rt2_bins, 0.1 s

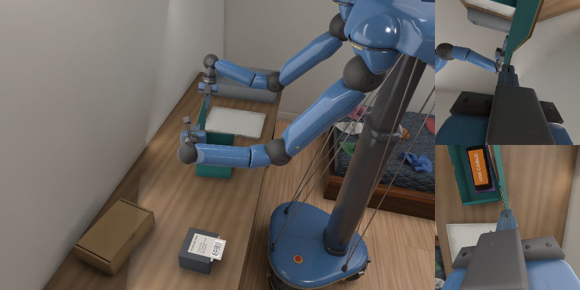R 639 -155 188, 4 40 -92, 99 9 8, 2. L 618 112 260, 8 -97 -21, 100 9 -3, 2. Base. Camera 354 1120 1004, 14 -77 -63, -98 -18 1

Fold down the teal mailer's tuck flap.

0 127 128 128 128 128 128 255 124 128 127 130 110 127 254 128 128 128
